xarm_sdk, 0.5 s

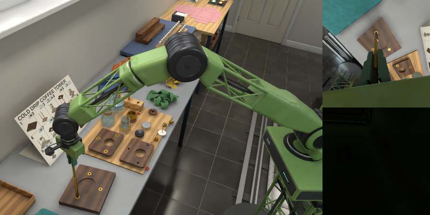R 1051 62 257, 0 0 -100, 76 -64 0, 9. Base. Camera 841 824 1189, -12 -77 -63, -99 7 10
arm.set_servo_cartesian([1050.5, 61.9, 256.6, -180.0, -0.1, 49.9])
arm.set_gripper_position(74)
base.move(0.0, 0.0, 0.0)

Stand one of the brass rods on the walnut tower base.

arm.set_servo_cartesian([1050.6, 62.0, 256.8, -180.0, -0.1, 16.0])
arm.set_gripper_position(0)
base.move(-0.1, -0.1, 0.0)
